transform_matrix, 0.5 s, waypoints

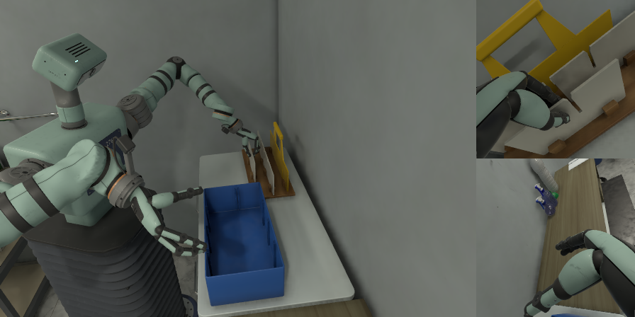R 535 -282 367, 83 49 -28, 32 -82 -49, 81, tips 13 -10 103, 18 89 104, 3 90 105. L 436 414 84, 8 -19 -98, -93 -36 0, 3, tips 13 -31 105, 18 -46 106, 4 -47 105. Base. Camera 736 -641 715, -28 82 -51, 96 28 -7
right matrix: 0.465 0.317 0.827 0.535 -0.313 -0.815 0.488 -0.282 0.828 -0.485 -0.280 0.367; gripper: 0.081; thumb: 0.013 -0.010 0.103; index: 0.018 0.089 0.104; middle: 0.003 0.090 0.105
left matrix: 0.355 -0.932 0.076 0.436 -0.911 -0.364 -0.195 0.414 0.209 0.000 -0.978 0.084; gripper: 0.003; thumb: 0.013 -0.031 0.105; index: 0.018 -0.046 0.106; middle: 0.004 -0.047 0.105
base: 0.000 0.000 0.000

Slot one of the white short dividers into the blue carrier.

right matrix: 0.465 0.316 0.827 0.536 -0.313 -0.815 0.488 -0.282 0.828 -0.486 -0.280 0.367
left matrix: 0.356 -0.931 0.076 0.437 -0.911 -0.364 -0.194 0.414 0.209 0.000 -0.978 0.093; gripper: 0.000; thumb: 0.014 -0.048 0.099; index: 0.017 -0.035 0.102; middle: 0.004 -0.043 0.103
